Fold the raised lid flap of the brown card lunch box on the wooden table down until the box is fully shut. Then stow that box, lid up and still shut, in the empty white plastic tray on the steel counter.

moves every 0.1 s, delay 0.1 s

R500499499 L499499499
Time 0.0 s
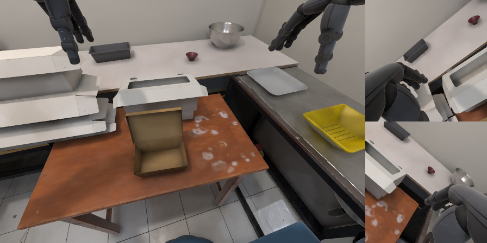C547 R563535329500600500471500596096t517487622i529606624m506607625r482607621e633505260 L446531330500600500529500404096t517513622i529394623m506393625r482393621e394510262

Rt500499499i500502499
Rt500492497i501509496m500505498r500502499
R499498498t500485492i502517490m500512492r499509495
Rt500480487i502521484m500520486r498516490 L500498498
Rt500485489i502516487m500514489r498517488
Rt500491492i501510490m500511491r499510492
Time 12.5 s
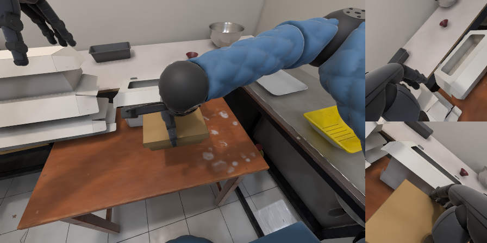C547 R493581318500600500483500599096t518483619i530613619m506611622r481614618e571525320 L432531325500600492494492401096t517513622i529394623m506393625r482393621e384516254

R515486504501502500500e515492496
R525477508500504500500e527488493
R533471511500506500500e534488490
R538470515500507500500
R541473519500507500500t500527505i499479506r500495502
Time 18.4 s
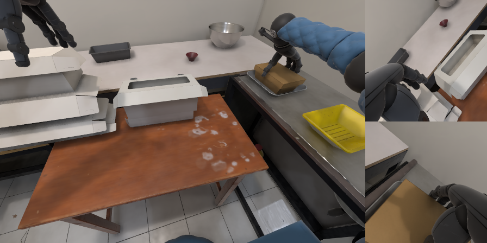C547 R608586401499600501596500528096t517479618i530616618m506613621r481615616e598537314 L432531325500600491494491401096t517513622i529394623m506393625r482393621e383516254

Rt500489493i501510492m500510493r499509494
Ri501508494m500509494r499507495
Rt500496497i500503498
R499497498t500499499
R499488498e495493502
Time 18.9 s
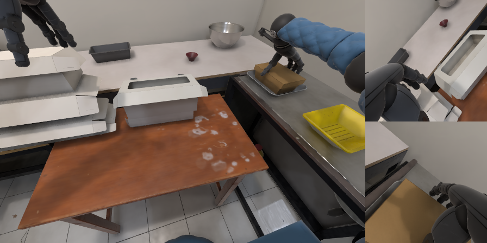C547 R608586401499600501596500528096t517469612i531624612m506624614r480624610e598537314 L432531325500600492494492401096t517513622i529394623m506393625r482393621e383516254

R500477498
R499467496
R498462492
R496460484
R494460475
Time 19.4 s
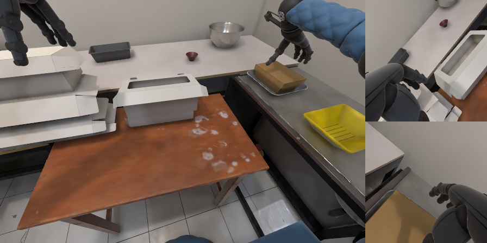C547 R608569398499600502596500528096t517469612i531623612m506624614r480624610e601529312 L432531325500600492494492401096t517513622i529394623m506393625r482393621e383516253

R492463470
R492467469e516487487
R493474475
R495482482
R497490490
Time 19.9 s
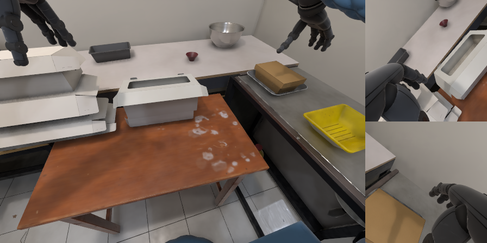C547 R604553384500600502596500528096t517469612i531623612m506624614r480624610e610523305 L432531325500600491494491401096t517513622i529394623m506393625r482393621e383516254

hold
hold
hold
hold
hold
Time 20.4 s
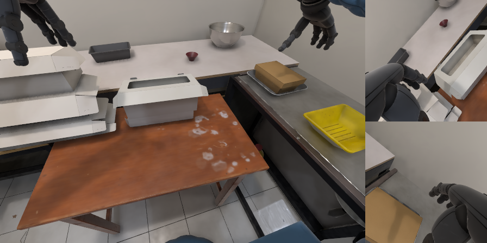C547 R604553384499600501596500528096t517469612i531623612m506624614r480624610e610523304 L432531325500600492494492401096t517513622i529394623m506393625r482393621e383516254

hold
hold
hold
hold
hold
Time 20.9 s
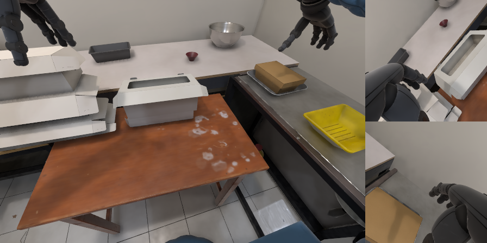C547 R604553384499600501596500528096t517469612i531623612m506624614r480624610e610523304 L432531325500600492494492401096t517513622i529394623m506393625r482393621e383516254

done
